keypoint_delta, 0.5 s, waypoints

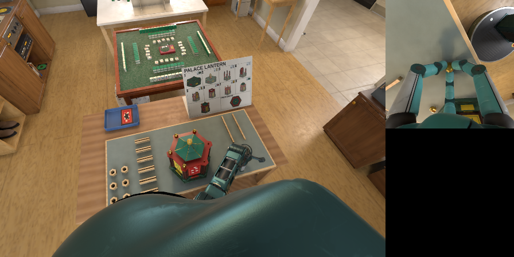R 225 864 342, 0 100 0, -75 0 -67, 13, tips 0 -15 151, 12 7 152, -13 8 152. Base. Head -37 57. Camera 893, 0 84 54, 100 0 0

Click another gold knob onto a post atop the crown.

R487432504491501491508501509t500514493i481490489m518490489 B500500500
